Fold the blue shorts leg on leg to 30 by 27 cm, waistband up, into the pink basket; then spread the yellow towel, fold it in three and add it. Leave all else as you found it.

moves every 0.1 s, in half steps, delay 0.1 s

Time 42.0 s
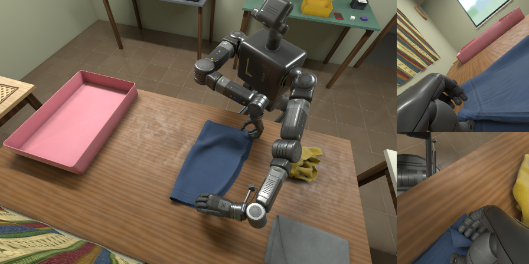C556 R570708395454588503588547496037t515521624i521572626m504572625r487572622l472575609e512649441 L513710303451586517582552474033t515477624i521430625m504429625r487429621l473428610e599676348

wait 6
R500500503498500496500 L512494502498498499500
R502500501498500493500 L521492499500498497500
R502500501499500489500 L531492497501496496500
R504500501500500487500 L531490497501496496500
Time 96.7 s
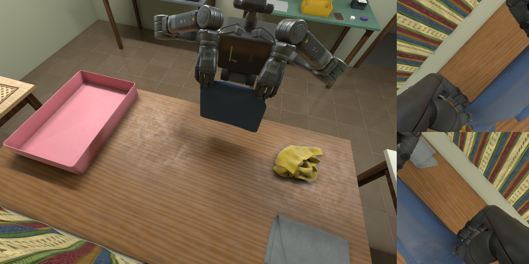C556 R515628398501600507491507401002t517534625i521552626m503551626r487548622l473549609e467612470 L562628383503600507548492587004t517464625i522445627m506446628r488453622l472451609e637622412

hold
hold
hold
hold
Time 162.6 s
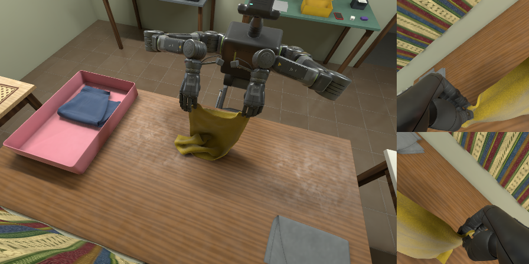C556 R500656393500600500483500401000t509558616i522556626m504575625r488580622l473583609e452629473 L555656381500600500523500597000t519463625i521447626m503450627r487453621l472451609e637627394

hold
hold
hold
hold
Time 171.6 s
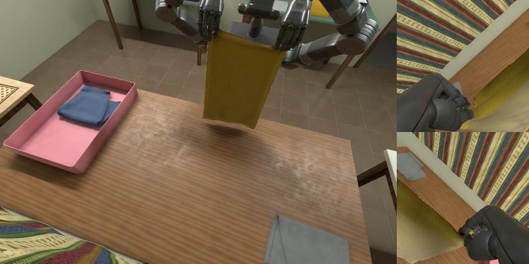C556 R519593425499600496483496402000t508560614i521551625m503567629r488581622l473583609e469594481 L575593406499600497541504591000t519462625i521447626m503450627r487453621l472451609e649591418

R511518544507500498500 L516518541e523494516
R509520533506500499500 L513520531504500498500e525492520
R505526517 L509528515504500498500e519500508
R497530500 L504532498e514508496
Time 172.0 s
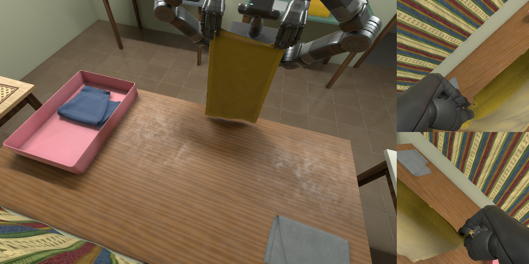C556 R521597431500600499483499401000t508560614i521551625m503567629r488581622l473583609e467595482 L577597413499600499541501591000t519462625i521447626m503450627r487453621l472451609e653590421

R493540487 L498542483
R490546477 L494548475
R488546473 L493548471
R488544473 L494544472
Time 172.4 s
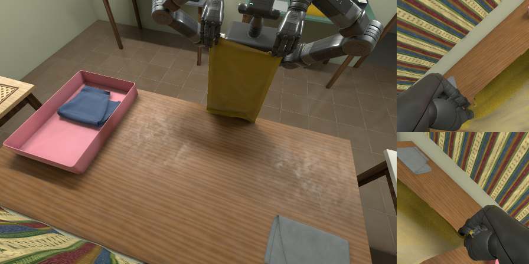C556 R520605427500600499483499401000t508560614i521551625m503567629r488581622l473583609e464599481 L576605409499600500541500591000t519462625i521447626m503450627r487453621l472451609e655594418

R489542476 L494542472
R490540474 L493540474
R488538473e488518496 L493538471
R488536470 L493538471
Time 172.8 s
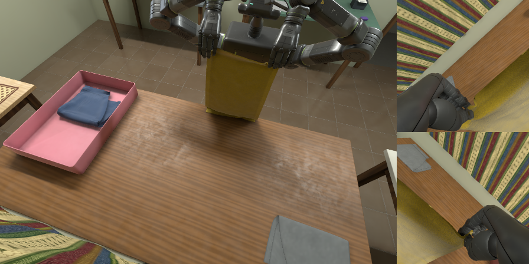C556 R518613422500600500483500401000t508560614i521551625m503567629r488581622l473583609e462603479 L574613404499600500541500591000t519462625i521447626m503450627r487453621l472451609e655598414

R487536472 L494538469
R488536473 L494536469
R488536473 L494536469
R490538474 L494538472e502516488
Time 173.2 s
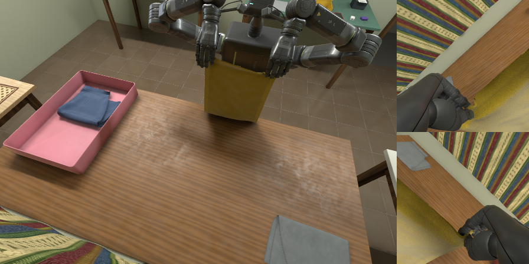C556 R516619416500600500483500401000t508560614i521551625m503567629r488581622l473583609e460606478 L572619398499600500541500591000t519462625i521447626m503450627r487453621l472451609e655601412

R490538477 L494538475e502514491
R489536478 L495536478
R489536478 L495536478
R490536477 L495536478
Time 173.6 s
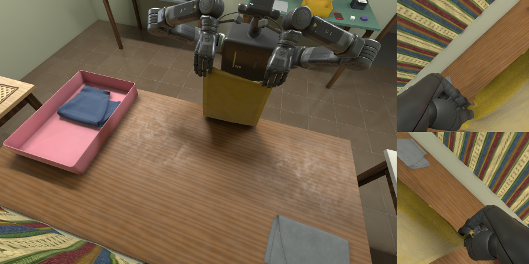C556 R515626411500600500483500401000t508560614i521551625m503567629r488581622l473583609e459609476 L570626393499600500541500591000t519462625i521447626m503450627r487453621l472451609e655604410

R491536480 L496536476
R492534481 L498536478
R491534482 L496536479
R491532482 L497534482
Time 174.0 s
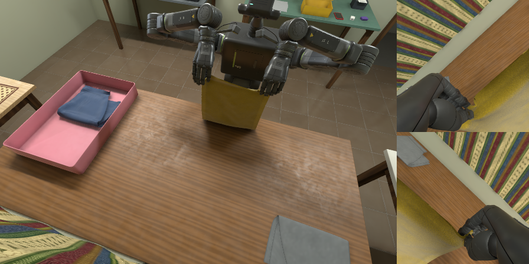C556 R513633407500600500483500401000t508560614i521551625m503567629r488581622l473583609e458613474 L569632389499600500541500591000t519462625i521447626m503450627r487453621l472451609e655607408

R493532484 L497534482
R493532484 L497532482
R493530487 L498532483
R493530487 L497530485
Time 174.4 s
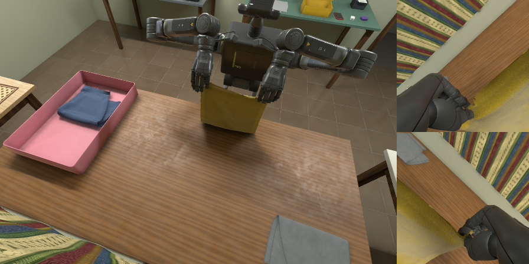C556 R512639403500600500483500401000t508560614i521551625m503567629r488581622l473583609e457617473 L568639384499600500541500591000t519462625i521447626m503450627r487453621l472451609e655611405

R494528488 L498530486
R494528488 L498528486
R493526489 L499528489
R493526489 L499526489
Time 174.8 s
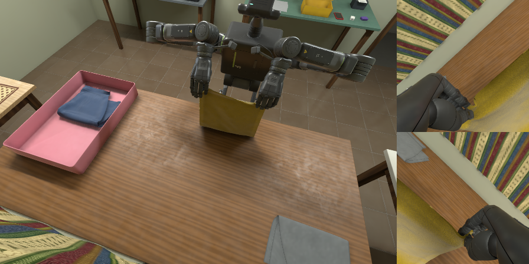C556 R511644400500600500483500401000t508560614i521551625m503567629r488581622l473583609e456620471 L567644381499600500541500591000t519462625i521447626m503450627r487453621l472451609e655614403

R495524491 L500524490
R496522492 L500524490
R495520493 L499522492
R495518493 L499520492
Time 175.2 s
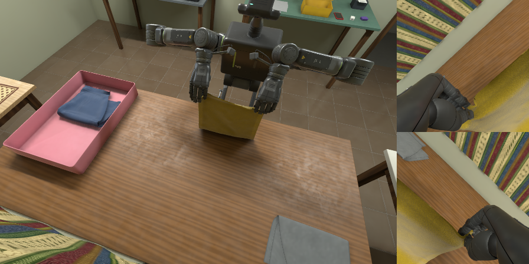C556 R510649397500600499483499401000t508560614i521551625m503567629r488581622l473583609e455622471 L566649379499600500541500591000t519462625i521447626m503450627r487453621l472451609e655616402

R497512497
hold
hold
hold
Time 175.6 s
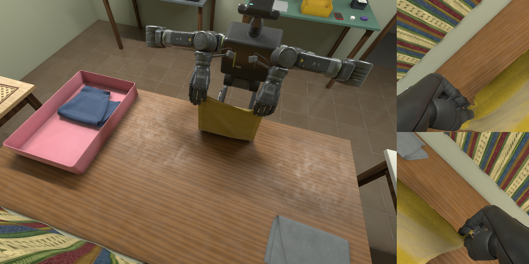C556 R510650397500600499483499401000t508560614i521551625m503567629r488581622l473583609e455623470 L566650378499600500541500591000t519462625i521447626m503450627r487453621l472451609e654617402

L503502503
hold
hold
hold
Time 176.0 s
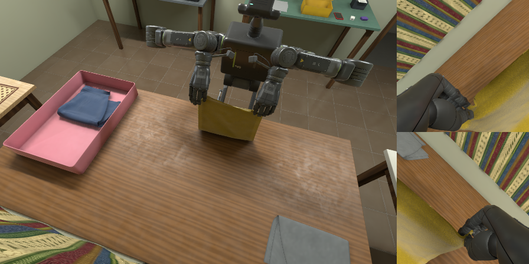C556 R510650397500600499483499401000t508560614i521551625m503567629r488581622l473583609e455623470 L566650378499600500541500591000t519462625i521447626m503450627r487453621l472451609e654617402

R497500503
hold
B502500500
B511500500
B525500501
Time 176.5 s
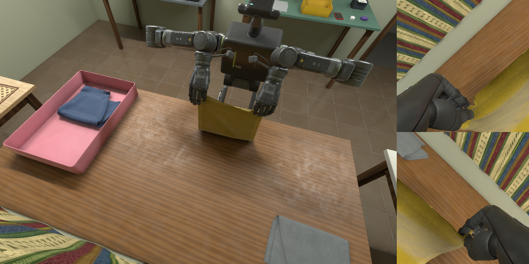C556 R510650397500600499483499401000t508560614i521551625m503567629r488581622l473583609e455623469 L566650378499600500541501591000t519462625i521447626m503450627r487453621l472451609e654617400

B538500501
R496508489503500500500 B545500502
R496506492 B544501502
B535501501
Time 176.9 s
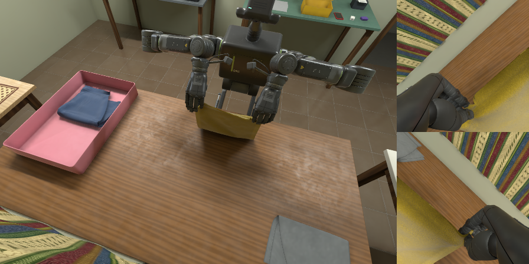C556 R505651380500600500483500401000t508560614i521551625m503567629r488581622l473583609e450623451 L561651362499600500540500591000t519462625i521447626m503450627r487453621l472451609e649617384

B520500500
hold
hold
hold
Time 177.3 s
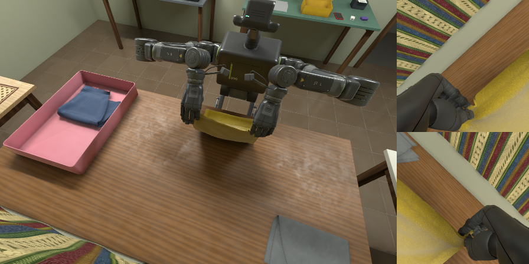C556 R503650373500600500483500401000t508560614i521551625m503567629r488581622l473583609e448623447 L559650355499600500540500591000t519462625i521447626m503450627r487453621l472451609e648617380

hold
hold
hold
hold
